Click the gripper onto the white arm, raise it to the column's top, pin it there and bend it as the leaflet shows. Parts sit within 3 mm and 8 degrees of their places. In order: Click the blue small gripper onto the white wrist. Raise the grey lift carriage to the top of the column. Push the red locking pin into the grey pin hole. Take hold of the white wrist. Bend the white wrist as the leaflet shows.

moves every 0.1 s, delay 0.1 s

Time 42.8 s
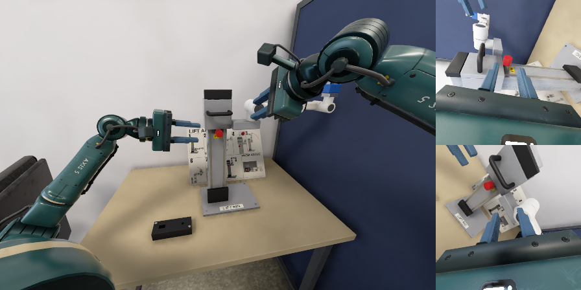C522 R530516350464544582527421555043e600529264 L485533358592517534482598498037e397578303 E528522

R537502499502506516500
R537501501502506516500
R536501503502507516500
R536501504502507516500
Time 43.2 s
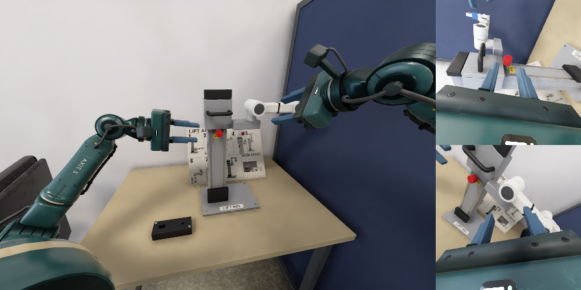C522 R544516350462534586548428549058e608537258 L485533358592517534482598498037e397578303 E528522

R536501505502507516500
R536502506502507516500
R535501507503507516500
R535501509503507516500
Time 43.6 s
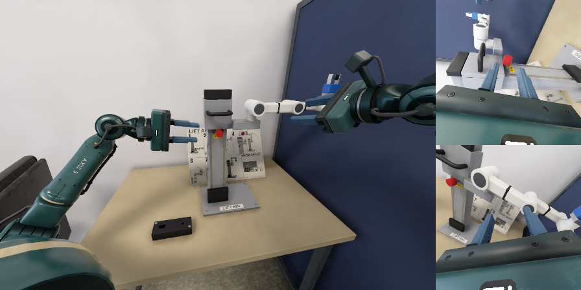C522 R560517352465522591569441541058e615546252 L485533358592517534482598498037e397578303 E528522

R536501511502507517500
R536501512502507517500
R535501512503508516500
R535501513503508516500
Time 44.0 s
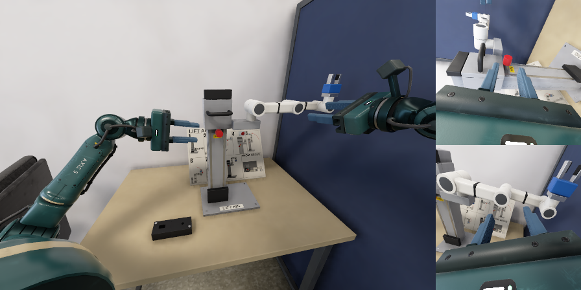C522 R575517357471510595586460531058e617553248 L485533358592517534482598498037e397578303 E528522

R534502514502507516500
R532502514502506515500
R527501512502506512500
R520501508502504509500
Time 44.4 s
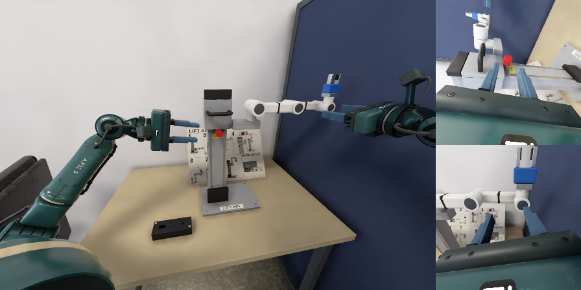C522 R591518364481501598596482519058e616559249 L485533358592517534482598498037e397578303 E528522

R510500504501502505500
hold
hold
hold
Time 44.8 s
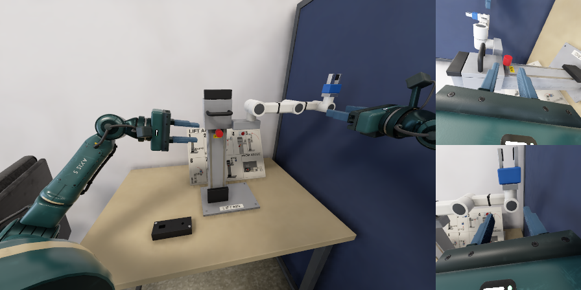C522 R594518365482499598597486517058e616560249 L485533358592517534482598498037e397578303 E528522

hold
hold
L500501501
L500501502
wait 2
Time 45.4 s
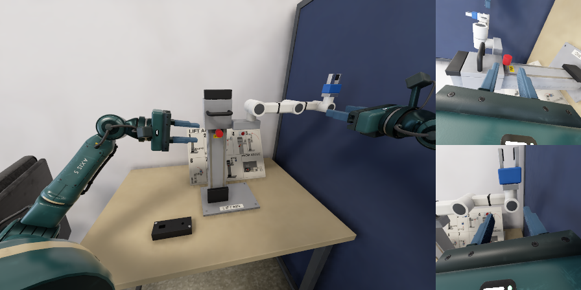C522 R594518365482499598597486517058e616560249 L485533359592517534482598498037e397578303 E528522

R500499510 L500500500
R500498521499500499500
R498498528
R498499529
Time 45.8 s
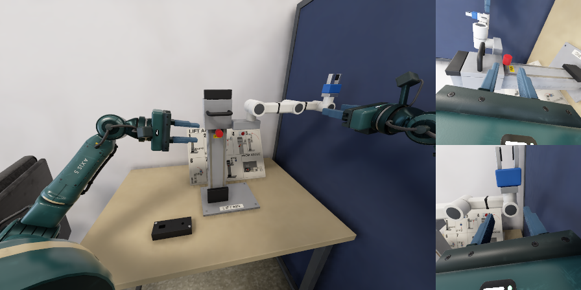C522 R594517371482500598597485518058e614558252 L485533359592517534482598498037e397578303 E528522

R498500526
R498500521
R498500511
hold
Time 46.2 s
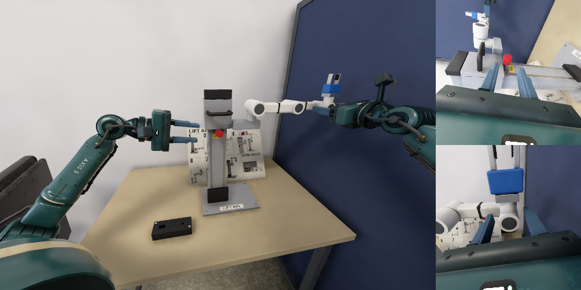C522 R592517381482500598597485518058e606553261 L485533359592517534482598498037e397578303 E528522

R501500500
R501500500500501500460
R500500500500500500460
R500500500500500500460
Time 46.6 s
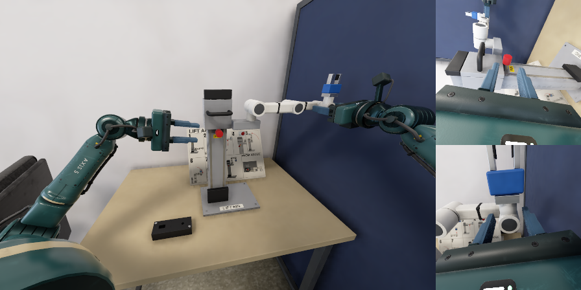C522 R592517381483500598597485517049e606553261 L485533359592517534482598498037e397578303 E528522

R501500500500500500460
R499500500500500500464
hold
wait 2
R499489500
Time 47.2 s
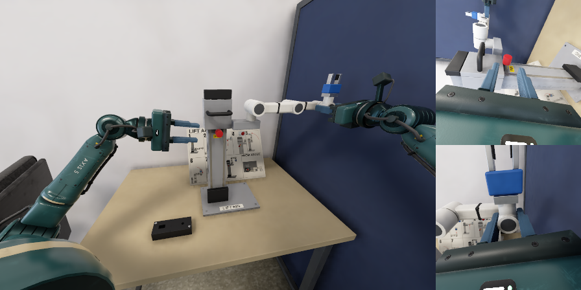C522 R593517381482500598597485517033e606553261 L485533359592517534482598498037e397578303 E528522

R499475500499500501500
R496456499500500502500
R491446498500500503500
R485443497500501504500
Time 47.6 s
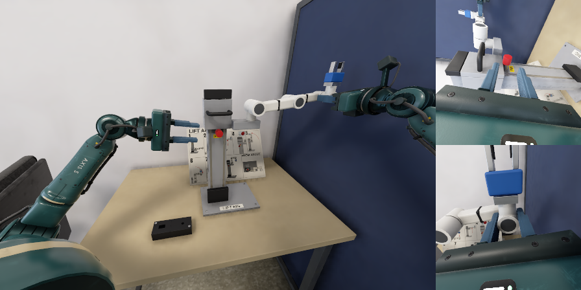C522 R591503381482501598597487518033e603543264 L485533359592517534482598498037e397578303 E528522

R481444497
R475446496501500503500
R471448495502500503500
R466452494502500504500
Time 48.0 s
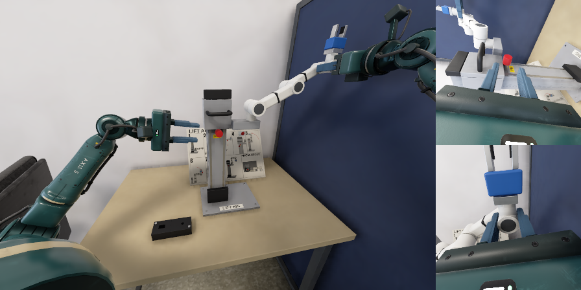C522 R584484380482502598598490518033e597531266 L485533359592517534482598498037e397578303 E528522

R462454493502500504500
R458458493502500503500
R454462492502500503500
R451466492503500503500
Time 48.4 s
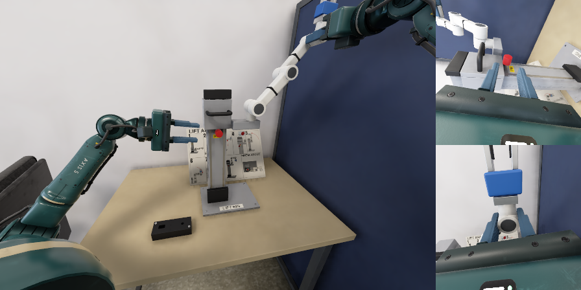C522 R566465377482503598598494518033e583514267 L485533359592517534482598498037e397578303 E528522

R448471491503500503500
R445476491502500503500
R443480490502500503500
R442486490502500503500
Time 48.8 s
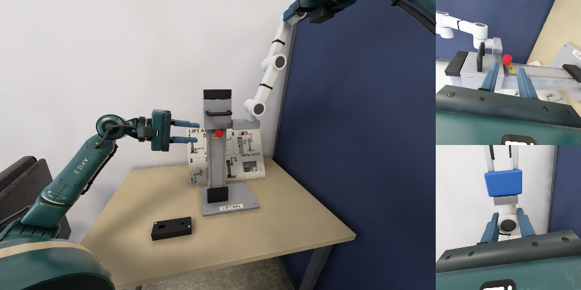C522 R545455373483502598598497518033e572506267 L485533359592517534482598498037e397578303 E528522

R444491491502500503500
R453496492502500503500
R465499495
R480500497
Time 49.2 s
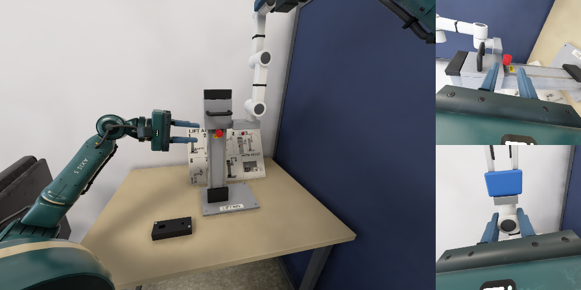C522 R528453370483502598598500517033e565503267 L485533359592517534482598498037e397578303 E528522

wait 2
R496499500
hold
R497499500501500502500
R503499501500500508500
R510500503499500515500
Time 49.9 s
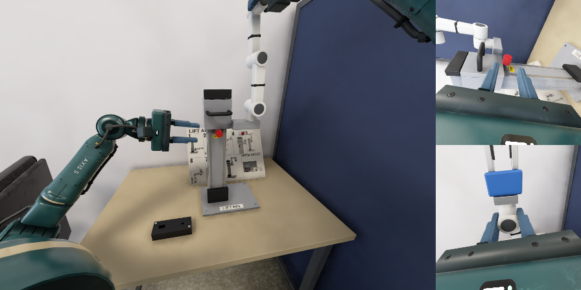C522 R526453369483502598598502517033e563503267 L485533359592517534482598498037e397578303 E528522

R521501505498500523500
R531503507496500530500
R534507507495501533500
R534511507495501534500
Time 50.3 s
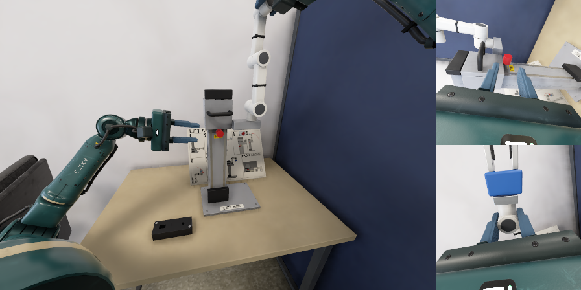C522 R534453371482501598591537516033e568505268 L485533359592517534482598498037e397578303 E528522

R533515507495501534500
R534518507495501534500e521523508
R532521507494501533500 L501500500
R529524507494501533500
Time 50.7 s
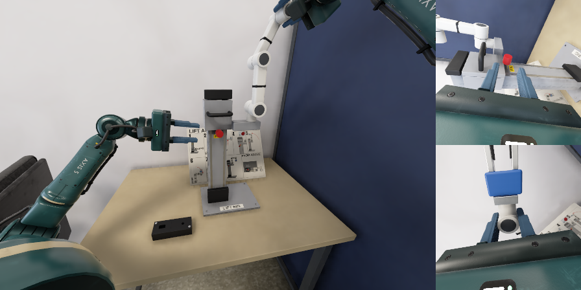C522 R546458373482500598561579511033e576513270 L485533359592517534482598498037e397578303 E528522

R526526506494501532500
R523528505494500532500
R519529505494500532500
R515529504494500532500
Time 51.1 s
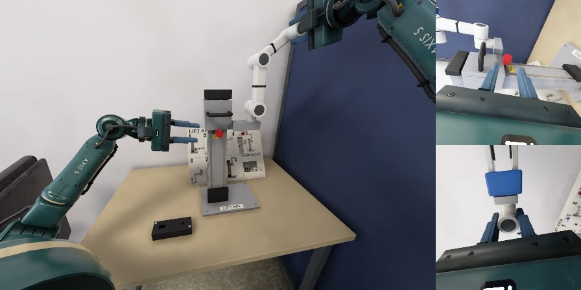C522 R555468374483500598515599503033e583524272 L485533359592517534482598498037e397578303 E528522

R511530503494500532500
R508529503494500531500
R505524502496500525500
R503519502497500518500
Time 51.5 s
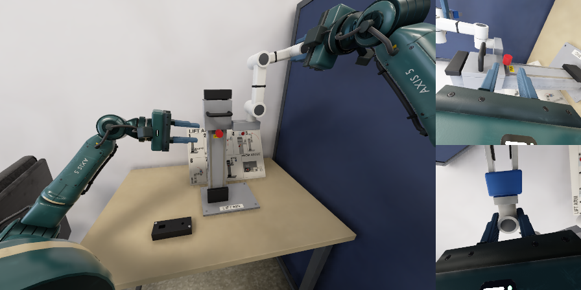C522 R559478375483500599469595495033e585536274 L485533359592517534482598498037e397578303 E528522

R502512502498499510500
hold
hold
R501504501499499509500
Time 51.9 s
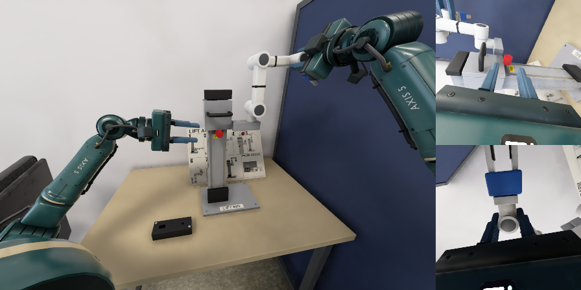C522 R559481375483500599458590493033e585538275 L485533359592517534482598498037e397578303 E528522

R500504501497499519500
R499502501495499529500
R498502501494500537500
R497502501493500540500
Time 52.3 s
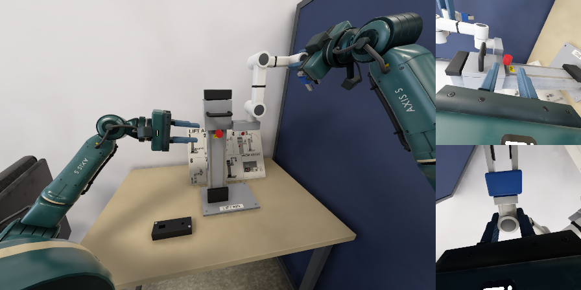C522 R559482375483501599431571488033e582541276 L485533359592517534482598498037e397578303 E528522

R497501501494500540500
R497501501495500533500
R497501501497500524500
R497501501499500513500
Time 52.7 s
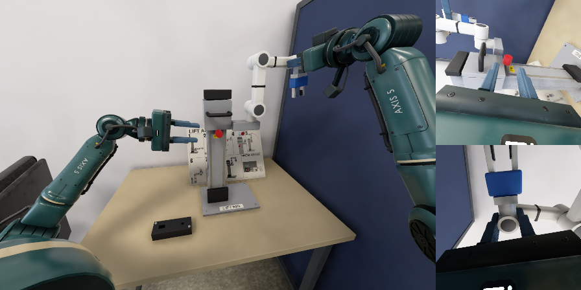C522 R559482375483501598406530483033e577543278 L485533359592517534482598498037e397578303 E528522

R497500501500500505500
hold
hold
R498500501
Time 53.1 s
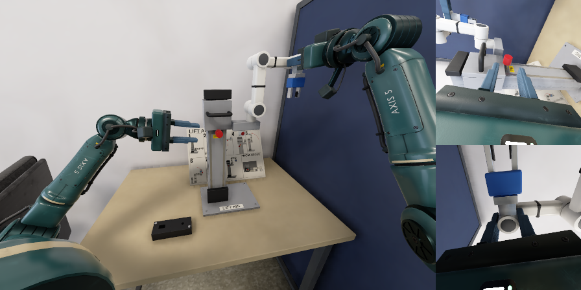C522 R559483375482501598403518483033e576543278 L485533359592517534482598498037e397578303 E528522

R500500501501500500517
hold
hold
hold
R501499498
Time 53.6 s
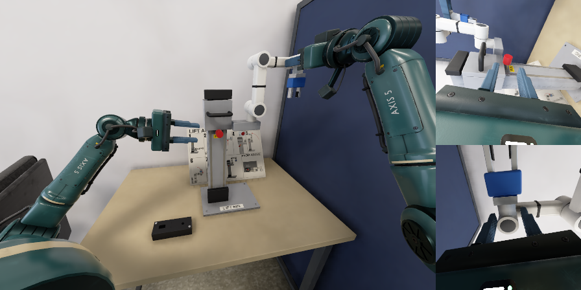C522 R559483375482500598403518483050e576544278 L485533359592517534482598498037e397578303 E528522

R502500489
R504500479
R506500467e504518499 Le500500500
R507500460e500519500
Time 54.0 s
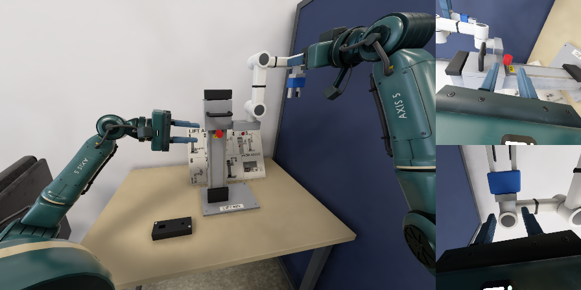C522 R560482369483500598403518483050e578549278 L485533359592517534482598498037e397578303 E528522

R506501464e501516499
R505500474e500511499
R503500487
R500500496
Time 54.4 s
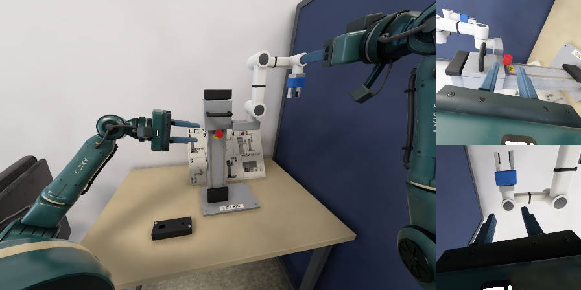C522 R563482355483500598403518483050e578554277 L485533359592517534482598498037e397578303 E528522

hold
hold
hold
hold
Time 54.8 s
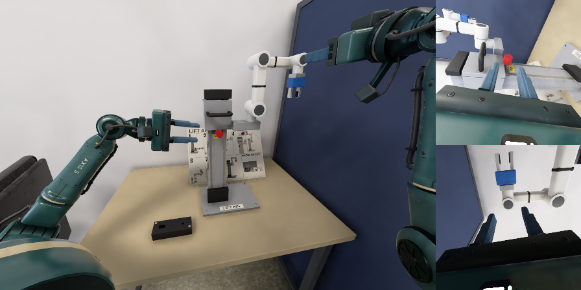C522 R563482354483500598403518483050e578554277 L485533359592517534482598498037e397578303 E528522

hold
hold
hold
hold
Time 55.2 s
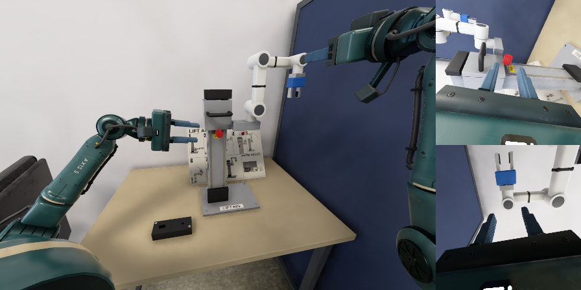C522 R563482354483500598403518483050e578554277 L485533359592517534482598498037e397578303 E528522

done
